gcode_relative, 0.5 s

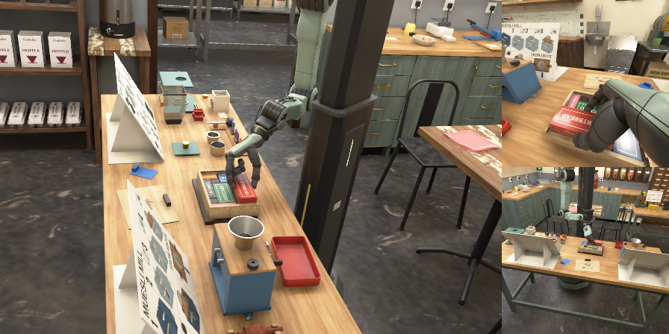R -54 428 76, -47 31 -83, 55 84 0, 30, tips 19 22 149, 20 89 150, 8 54 76, -14 52 67. Base. Camera -859 1421 883, 53 -68 -50, -74 -66 11

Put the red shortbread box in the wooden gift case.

G91 G1 X-1.0 Y-0.2 Z-16.4 A0.0 B0.0 C0.0 S30.8
M100 (thumb) -2.2 -21.6 3.9
M100 (index) -2.7 21.8 4.1
